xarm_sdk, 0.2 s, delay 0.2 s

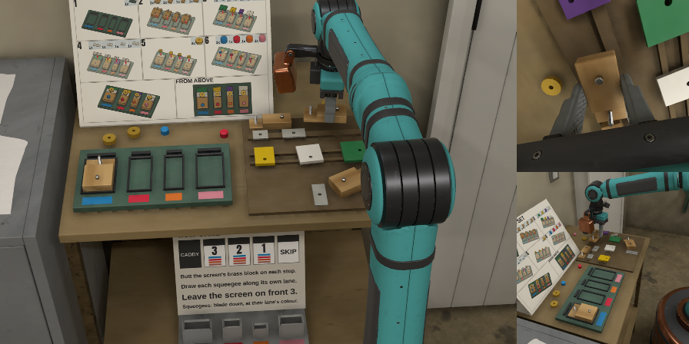R 662 -164 59, 0 0 -100, -90 43 0, 39. Camera -591 485 1211, 68 -26 -69, -37 -93 -1
arm.set_servo_cartesian([662.2, -163.9, 59.0, -179.9, 0.1, -115.7])
arm.set_gripper_position(301)

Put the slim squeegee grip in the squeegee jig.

arm.set_servo_cartesian([660.6, -43.0, 78.3, -180.3, 0.1, -139.2])
arm.set_gripper_position(3)
